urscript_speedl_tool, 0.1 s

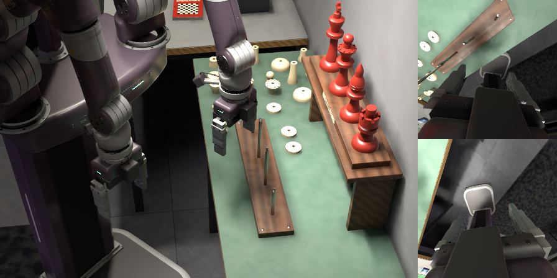R -198 961 909, 0 100 0, -64 0 -77, 94. L 39 965 1095, 0 100 3, -65 2 -76, 94. Base. Camera 1163, -1 66 75, 100 2 0

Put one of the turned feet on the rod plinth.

speedl(in_tool([0.000, 0.000, 0.000, 0.00, 0.00, 0.00]), a=5) # right
rq_move(0) # right
speedl(in_tool([-0.185, -0.171, 0.067, 0.21, -0.28, 0.10]), a=5) # left
rq_move(0) # left
set_base([0.000, 0.000, 0.00])
